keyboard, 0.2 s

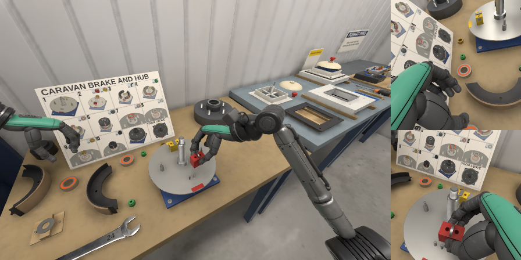R 17 347 295, -42 86 -27, -53 1 85, 18, tips 15 29 124, 23 63 125, 6 63 125, -10 42 56, -22 42 51. L -378 340 295, 16 96 -22, -65 -6 -76, 36, tips 15 -22 124, 21 -72 126, 4 -73 125, -12 -72 122, -27 -74 109. Base. Head -8 32. Camera 491, 1 64 77, 100 -2 0

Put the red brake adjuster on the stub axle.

R> a8 f14 s11 e3 x14 L> a33 f20 i2 e6 j5 x8 thumb 0 -1 1 middle 0 1 0
